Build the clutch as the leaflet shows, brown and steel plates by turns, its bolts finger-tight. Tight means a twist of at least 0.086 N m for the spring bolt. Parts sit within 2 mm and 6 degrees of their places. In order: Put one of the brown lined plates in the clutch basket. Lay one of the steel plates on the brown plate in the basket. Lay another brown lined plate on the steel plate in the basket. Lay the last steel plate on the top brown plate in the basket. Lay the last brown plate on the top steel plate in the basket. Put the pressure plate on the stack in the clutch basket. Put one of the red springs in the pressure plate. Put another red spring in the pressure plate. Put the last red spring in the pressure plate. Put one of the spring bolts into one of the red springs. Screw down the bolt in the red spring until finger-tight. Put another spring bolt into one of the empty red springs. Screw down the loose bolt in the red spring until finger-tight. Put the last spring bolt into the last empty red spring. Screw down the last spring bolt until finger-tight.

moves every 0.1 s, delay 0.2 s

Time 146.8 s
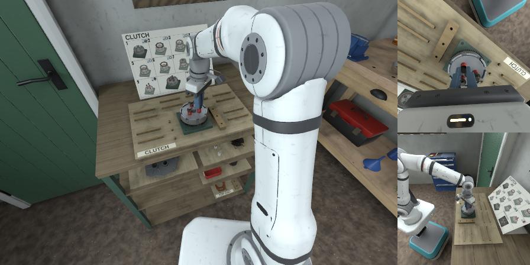C549 R501616386500600500444500417012e530525304

R500500500
R500499500500497500500
R500498500500487501500
R500498500500475501500
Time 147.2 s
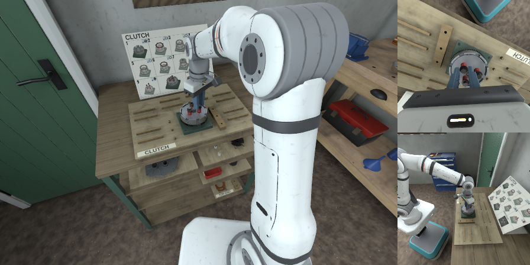C549 R501616386500600500434500425020e529525304

R501498500500458500500
R500499500500445500500
R500500500500438500500
R500500500500437500500
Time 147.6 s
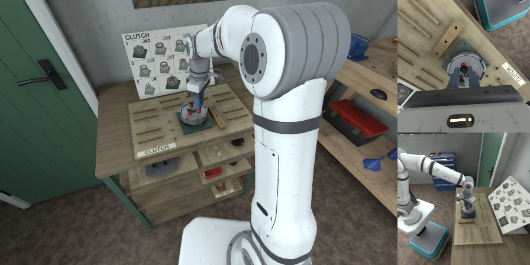C549 R501616386500600500470500404020e530525304

R500500499500436500500
R500500499500436501500
R500500500500437501500
R500499500500437500500
